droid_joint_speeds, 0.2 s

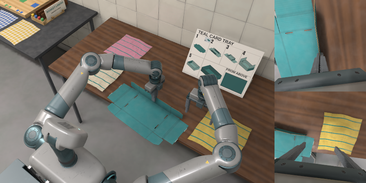R joints 111 41 -99 86 -75 96 -136, 657 -291 146, -1 0 -100, 0 -100 0, 128. L joints 109 7 -117 70 117 -75 139, 695 9 37, -1 0 -100, 99 -10 -1, 2. Torso joints 508. Base. Camera -120 -497 1257, 51 39 -77, 58 -81 -4

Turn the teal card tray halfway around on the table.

[0.00, 0.00, 0.00, 0.00, 0.00, 0.00, 0.00, 0.00, 0.03, 0.07, -0.02, 0.09, -0.02, 0.06, 0.25, 0.97, 0.000, 0.000, 0.000, 0.00]
